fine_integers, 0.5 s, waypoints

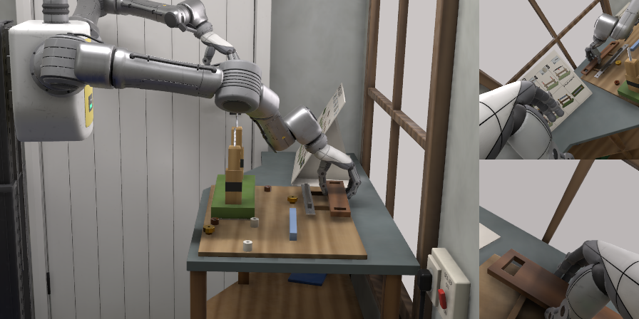R 797 -5 41, 3 12 -99, 98 -20 0, 45, tips 14 20 134, 24 81 135, 7 81 136, -12 81 132. L 520 401 304, 0 0 -100, -91 42 0, 59, tips 13 -13 134, 25 -89 136, 6 -89 135, -11 -89 131. Camera 232 -1849 609, 15 96 -25, 99 -15 1
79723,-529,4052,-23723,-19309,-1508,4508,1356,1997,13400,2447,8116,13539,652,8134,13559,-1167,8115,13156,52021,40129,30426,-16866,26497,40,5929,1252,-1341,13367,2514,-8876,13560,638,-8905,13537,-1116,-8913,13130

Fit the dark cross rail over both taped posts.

79692,-562,5353,-23731,-19312,-1538,3020,1554,4691,12803,2337,6562,13249,637,7282,13360,-1160,7768,13065,52010,40130,30429,-16863,26496,43,5908,1248,-1332,13366,2518,-8872,13563,640,-8889,13533,-1120,-8950,13128
